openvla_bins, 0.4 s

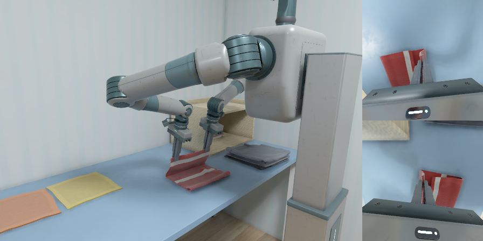R 138 156 1387, -15 92 37, 62 38 -68, 6. L -29 184 1251, -15 92 37, -62 -38 69, 4. Base. Camera 563, 1 -98 -22

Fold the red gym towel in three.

153 148 102 143 126 140 15 153 148 102 144 125 140 4 128 128 128
